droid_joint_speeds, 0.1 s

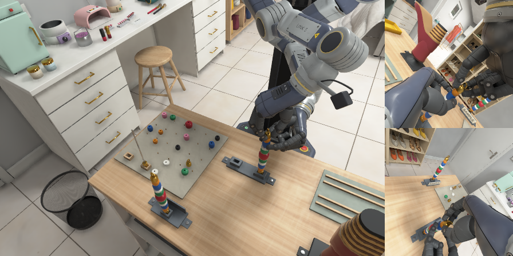R joints -49 80 14 18 -51 -102 94, 562 127 193, 0 -1 -100, 55 -84 1, 10, tips 16 34 124, 25 58 125, 6 60 125, -10 42 56, -22 42 51. L joints 94 -44 -63 103 49 -32 -9, 558 129 155, 78 -60 -18, -61 -79 0, 6, tips 16 -33 125, 16 -62 125, 7 -45 63, -10 -43 56, -22 -41 51. Torso joints 555. Base. Camera 992 237 652, -55 -45 -71, -55 83 -9

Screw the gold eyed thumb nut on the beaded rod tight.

[0.00, 0.01, 0.00, -0.01, 0.01, 0.00, 0.01, 0.87, 0.000, -0.015, 0.002, 0.002, 0.012, 0.000, 0.001, 0.012, 0.001, 0.000, 0.000, 0.000, 0.000, 0.000, 0.000, 0.00, 0.00, 0.00, 0.00, 0.00, 0.00, 0.00, 1.00, 0.000, 0.000, 0.000, 0.000, 0.000, 0.000, 0.000, 0.000, 0.000, 0.000, 0.000, 0.000, 0.000, 0.000, 0.000, 0.000, 0.000, 0.000, 0.00]
